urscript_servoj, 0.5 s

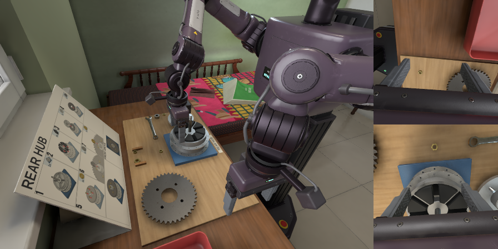R joints 124 12 -129 101 -54 27 -4, 472 -53 105, 0 0 -100, -1 -100 0, 89. L joints 139 59 -132 117 -81 21 51, 421 298 169, 0 0 -100, 100 1 0, 89. Torso joints 665. Base. Camera 633 459 552, -28 -74 -61, -94 34 2
servoj([2.1710, 0.2171, -2.2520, 1.7625, -0.9410, 0.4784, -0.0681]) # right
rq_move(48) # right
servoj([2.4277, 1.0299, -2.3093, 2.0402, -1.4156, 0.3694, 0.8892]) # left
rq_move(48) # left
set_torso([0.665])
set_base([0.000, 0.000, 0.0000])

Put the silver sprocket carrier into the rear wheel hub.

servoj([2.3471, 0.3600, -2.2179, 1.8706, -1.0441, 0.5910, -0.1334]) # right
rq_move(96) # right
servoj([2.4274, 1.0272, -2.3077, 2.0410, -1.4154, 0.3704, 0.8924]) # left
